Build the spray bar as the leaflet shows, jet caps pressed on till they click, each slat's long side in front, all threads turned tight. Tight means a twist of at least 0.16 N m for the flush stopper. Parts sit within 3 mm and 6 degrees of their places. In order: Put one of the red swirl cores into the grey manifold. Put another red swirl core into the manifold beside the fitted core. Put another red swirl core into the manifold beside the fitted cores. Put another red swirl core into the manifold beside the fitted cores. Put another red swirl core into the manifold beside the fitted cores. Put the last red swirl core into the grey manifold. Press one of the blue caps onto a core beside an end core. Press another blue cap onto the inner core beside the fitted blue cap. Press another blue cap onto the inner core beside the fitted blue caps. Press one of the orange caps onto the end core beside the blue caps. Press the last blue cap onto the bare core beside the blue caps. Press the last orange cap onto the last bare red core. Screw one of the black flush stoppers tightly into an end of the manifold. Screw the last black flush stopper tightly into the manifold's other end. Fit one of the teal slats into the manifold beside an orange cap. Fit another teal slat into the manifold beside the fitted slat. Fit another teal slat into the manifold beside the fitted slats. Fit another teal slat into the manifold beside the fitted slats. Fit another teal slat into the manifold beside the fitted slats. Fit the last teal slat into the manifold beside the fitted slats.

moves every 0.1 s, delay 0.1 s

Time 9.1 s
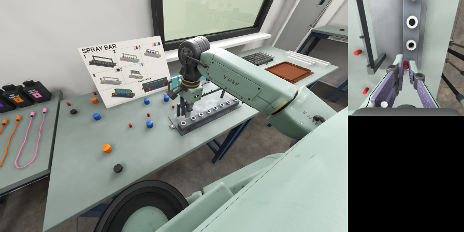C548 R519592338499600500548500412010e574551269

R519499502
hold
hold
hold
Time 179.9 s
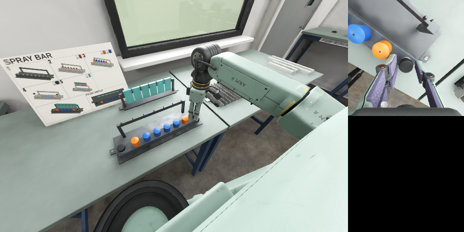C548 R525597342500600500540500592037e574547267

R500500500500441500500
R500501500500439500500e502511504
R499500500500439500500e501506503
R500500500500439500500e499497500
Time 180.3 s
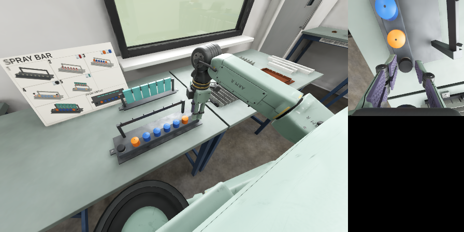C548 R525597342500600500458500591037e575553269

R500500500500438500500
R501500499500439500500e500501500
R500500499500438500500e500501500
R500500500500438500500e500497498
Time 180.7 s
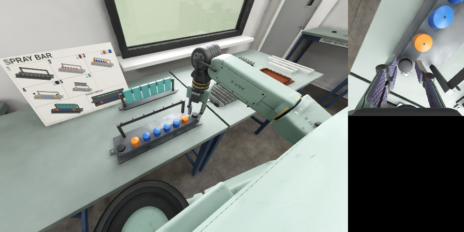C548 R525597342500600500403500526037e575553269

R500500500500439500500e500500500
R500500500500438500500e500498499
R500500500500438500500e500500500
R500500500500437500500e500498499
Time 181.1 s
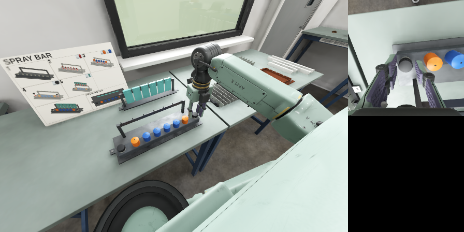C548 R525597342500600500418500442037e575553269

R501500500500439500500e500500500
R501500500500440500500e501503500
R500500500500439500500e500501500
R500500501500437500500e500501501
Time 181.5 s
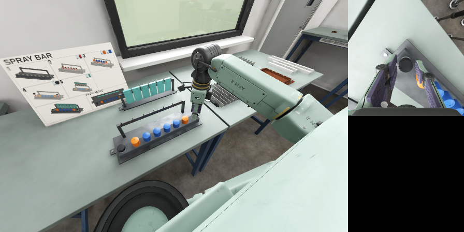C548 R525597342500600500480500402037e575554269

R500500500500438500500e499498500
R500500500500438500500e500500500
R500500500500439500500e499497500
R500500501500443500478
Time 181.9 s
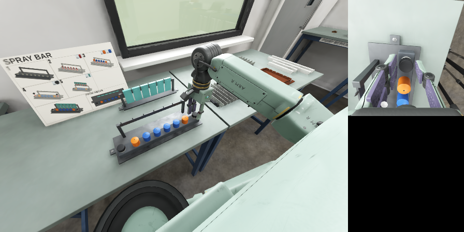C548 R525597342500600500572500430037e575553269

R500500500500463500500
R500501500500484500500
R500500500
hold
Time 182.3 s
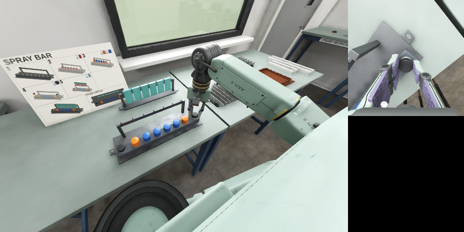C548 R525597342500600500595500467026e576556270

hold
R499500500500504500500
R499500500500525500500e498488496
R500500500500547500500
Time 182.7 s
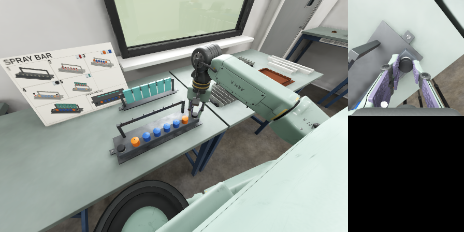C548 R525597342500600500594500466026e575556270

R500500500500559500500
R499500500500561500500
R499500500500561500500e495482494
R499500500500561500500e497490496
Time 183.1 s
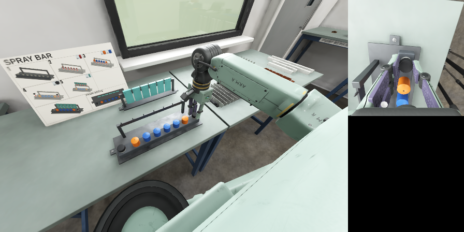C548 R525598342500600500546500411026e574547267

R499500500500562500500e500500500
R499500500500561500500e500499499
R499500500500562500500e500501501
R499500500500563500500e499498499
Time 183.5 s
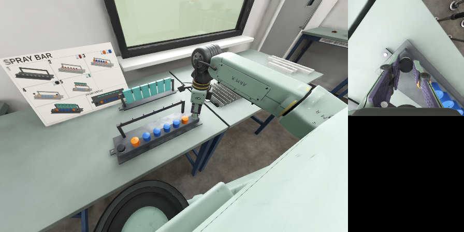C548 R525598342500600500462500407026e573545266

R499500500500562500500e501503501
R499500500500560500500e499497500
R499500500500562500500e500501501
R499500500500562500500e500500500
